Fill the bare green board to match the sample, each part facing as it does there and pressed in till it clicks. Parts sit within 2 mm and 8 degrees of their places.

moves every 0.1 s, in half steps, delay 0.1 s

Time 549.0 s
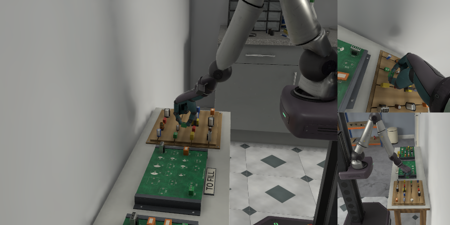C523 R513629530498600502412497547007t515531624i516561625m506545563r490543556l478542551e569498499

R512500442500548500500
R511498439501548502500t503514496r500501500
R509494431501552502500e603662255
R508490422502556504500e617684283
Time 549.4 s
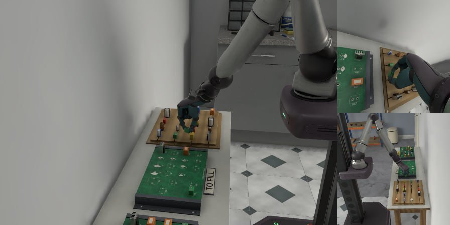C523 R515630523500600503426498567007t515531624i516561625m506545563r490543556l478542551e575508466

R511490419502564504500
R515492415503570503500
R518494411503574501500
R522498410502576499500
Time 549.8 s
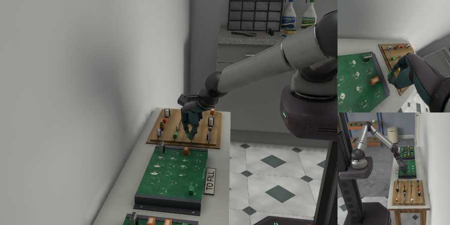C523 R517629511499600503450497587007t517531624i516561625m506545563r490543556l478542551e593537435

R524502413502576499500
R521508419501574497500
R518516431499562498500
R513522449499548498500
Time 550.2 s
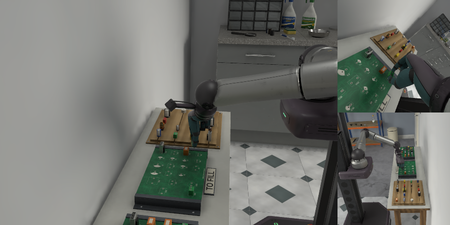C523 R520629496500600504489496599007t517531624i516561625m506545563r490543556l478542551e601554428

R509524470499530498500
R505522487
R505518496t500514496e491518500
R502514499
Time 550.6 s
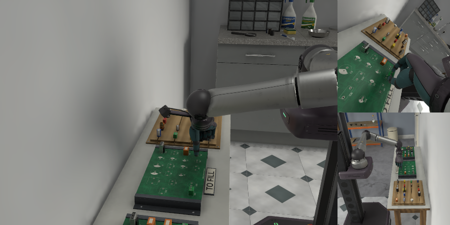C523 R521633488502600504516495599007t517531624i516561625m506545563r490543556l478542551e599558428

R502510499
R503508501
hold
hold
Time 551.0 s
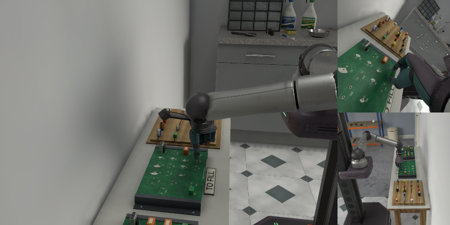C523 R522635487502600504516496599007t516531624i516561625m506545563r490543556l478542551e599560428

R501500502
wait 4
R502498504
hold
hold
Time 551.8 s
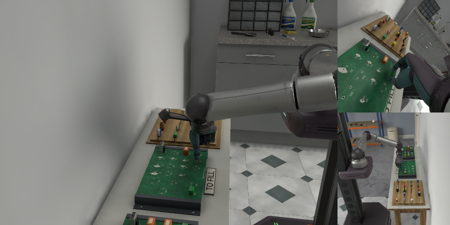C523 R522635487502600504516496599007t516531624i516561625m506545563r490543556l478542551e599560428

R502500504
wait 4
R500500500498500501500
R500504500
R500508500
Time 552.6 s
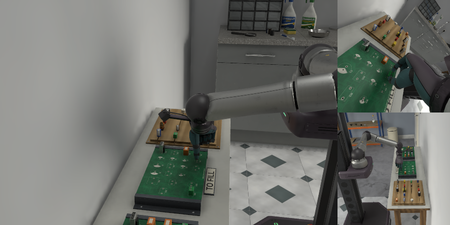C523 R521635488502600504516496599007t516531624i516561625m506545563r490543556l478542551e599560428

R501510502
R501510502
hold
R503504501
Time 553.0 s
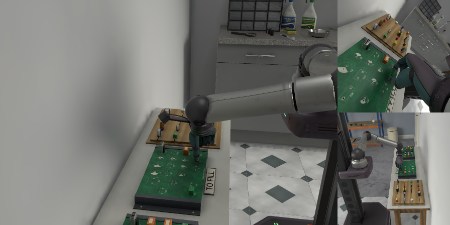C523 R521637488502600503516497599007t516531624i516561625m506545563r490543556l478542551e598561428

R503502501
hold
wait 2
Rt501507498i501493498
Rt500499500i500499500
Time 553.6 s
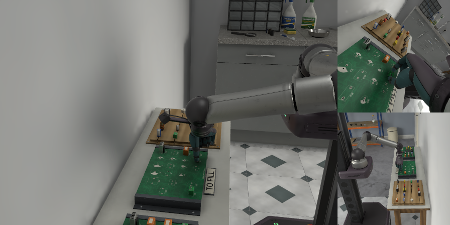C523 R521638487502600503516497599007t515531624i516561625m506545563r490543556l478542551e598561428

Rt500498500i500502500
Rt500497500i500503500
hold
Rt500499500
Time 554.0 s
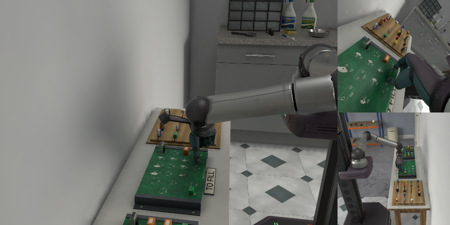C523 R521638487502600503516497599011t515529624i515563625m506545563r490543556l478542551e598561428

R501492502i500502500m500499505r500498503l500498504
R502480504m500499504r500499503l500499503
R507468521t500499500m500499507r500498506l501498506
R514462553501500502500r500499504l500500503
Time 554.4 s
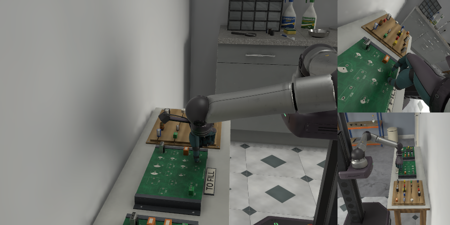C523 R521637488502600503516497599012t515528624i515566625m507544566r490542558l478541553e598561428

R523466588t500494500i500506500m500501504l500500503e488478507
R529478616m500500502r500500502l500500502e475484509
R533488632m500500502r500500502e462486512
R534494640m500500502r500500502e445484519
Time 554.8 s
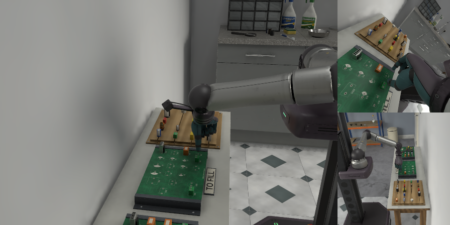C523 R524632499501600503516497599019t515523624i516571625m507544571r490541563l478540557e597557429

R536496643m500500502r500500502l501500501e436482523
R537498645e424480531
R537498645e415478539
R539498645l500499501
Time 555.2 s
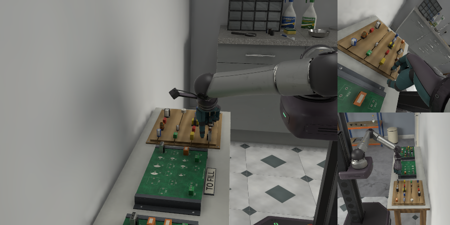C523 R529631521501600503516497599021t515522624i516572625m507544574r490541565l479540559e587554432

R538500643
R538500643
R536498643501502502500e390464589
R538498643e391458606
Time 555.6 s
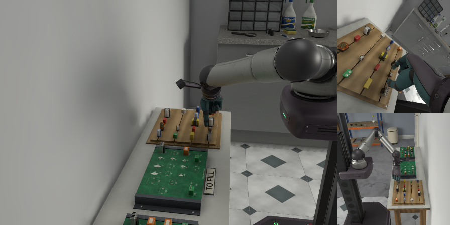C523 R535631544501600503516497599021t515522624i516572625m507544574r490541566l478539560e570548442

R537498645
R539498645
R536502639
R535506631
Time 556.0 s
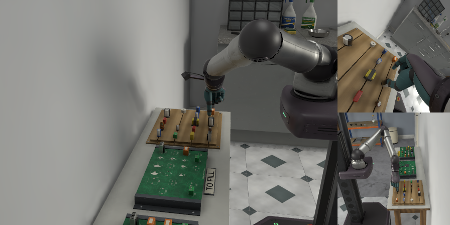C523 R540631567501600503517497599021t515522624i516572625m507544574r490541566l478539560e553540461

R527512608
R521518578
R514518546
R507514521
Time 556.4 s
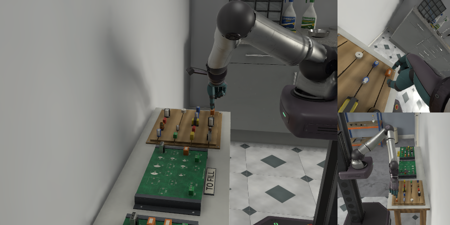C523 R544633584501600503517497599021t515522624i516572625m507544574r490541566l478539560e543532484

hold
R503504503
hold
hold
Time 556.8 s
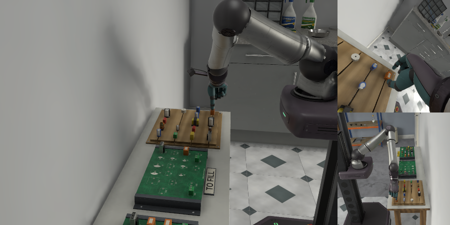C523 R545635588501600503517497599021t515522624i516572625m507544574r490541566l478539560e542531488

hold
R502508499
R502516499500498500500
R502524499
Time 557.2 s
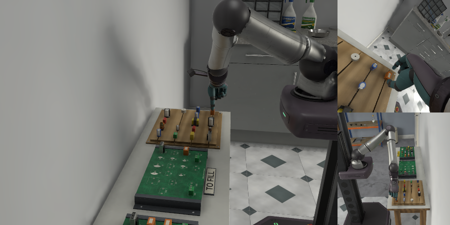C523 R545636588501600503517497599021t515522624i516572625m507544574r490541566l478539560e542531489

R503524501t500504500i500496500
R501520502
R501514502i500496500
Rt500503500i500496500
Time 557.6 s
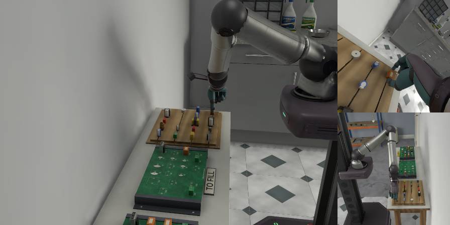C523 R545639588501600503516497599016t515525624i516569625m507544574r490541566l478539560e541532491

R502504499i500496500
Rt500503500i500496500
Rt500503500i500495500
Rt500502500i500497499
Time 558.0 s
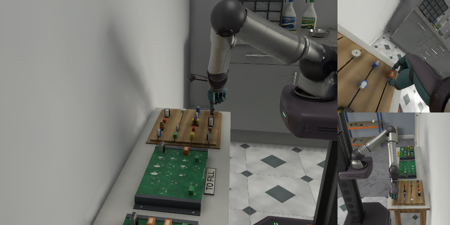C523 R545640588501600503516497599013t515527624i516566626m507544574r490541566l478539560e540532492

Rt500508498i501491497m500500498r500500498l501501498
Rt501514496i502486495m500500497r500500497
Rt501515496m500500497r500500497l501500497
Rt501515496i502486496m500500497r500500497l500500498
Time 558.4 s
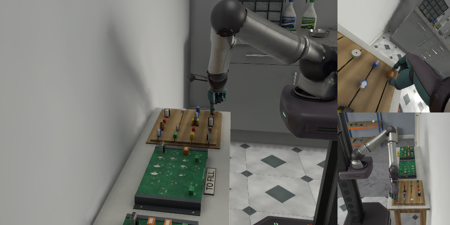C523 R545640588501600503516497599011t515528624i516564625m507544571r490541563l479540558e540532492

Rm500500497r500500497l500500498
Rm500500497r500500497l500500498
Rm500500497r500500497l501501498
hold
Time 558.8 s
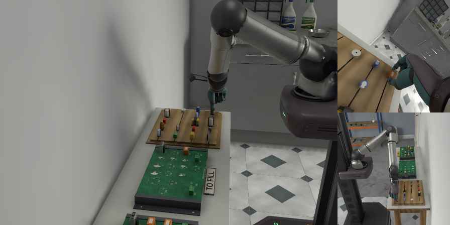C523 R545640588501600503516497599011t515528624i516564625m507544568r490541560l479540555e540532492

Rm500500497r500501497l500501498
hold
R503494501
R503484501m500501498r499501499l500501498
R499466492
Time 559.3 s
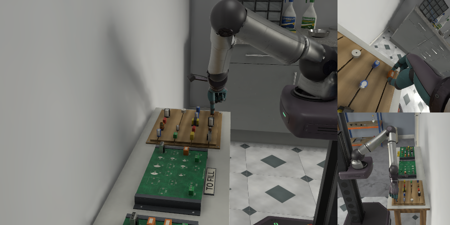C523 R545640588501600503516497599011t515528624i516564625m507544564r490541557l479541552e540532492

R491444480e522504434
R480442454e531518395
R464454422e540544367
R451474397e552562353
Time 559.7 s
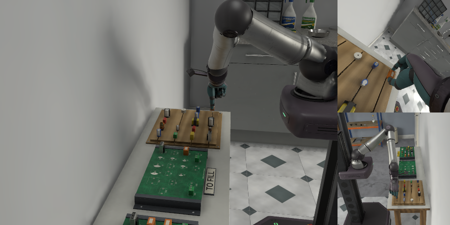C523 R544633585501600503516497599011t515528624i516564625m507545563r490542556l478542551e543532483

R444488380
R442494377
R441498375
R441498375
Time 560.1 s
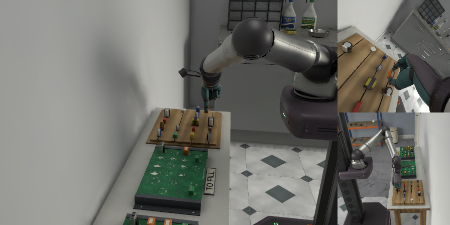C523 R537630570501600504516496599011t515528624i516564625m507545563r490542556l478542551e553542460

R441500375500500500500e577556412
R441500375e576552424
R441500375
R441500375
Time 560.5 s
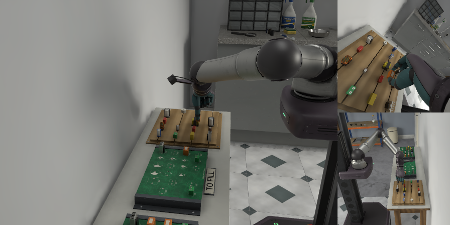C523 R526630547501600504516496599011t515528624i516564625m507545563r490542556l478542551e565551445

R441498375
R441498375e550530465
R441498375
R445502378499498498500
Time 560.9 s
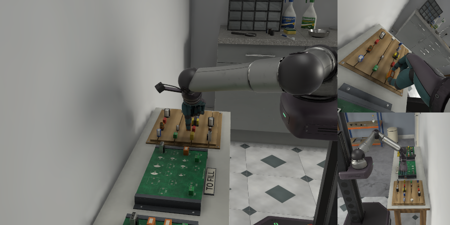C523 R516630527501600504516496599011t515528624i516564625m507545563r490542556l478542551e575556437

R446502382
R454506398
R463510420500500500500
R478516449
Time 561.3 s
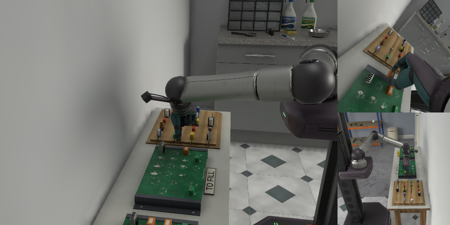C523 R507630508501600504515496599011t515528624i516564625m507545563r490542556l478542551e579560434

R489518474
R495516489e501518497
R499514498
R500510500
